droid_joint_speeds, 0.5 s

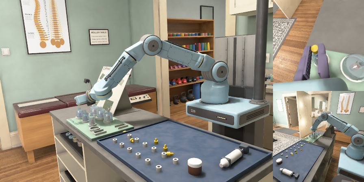R joints 17 61 -8 76 -114 48 -56, 702 -396 111, 32 -87 -38, -94 -35 0, 14. Torso joints 519. Base. Camera 1108 762 373, -55 -81 -18, -82 57 -6

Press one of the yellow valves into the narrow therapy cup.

[0.01, 0.03, 0.03, -0.01, -0.04, 0.04, 0.01, 1.00, -0.001, 0.000, 0.000, 0.000]
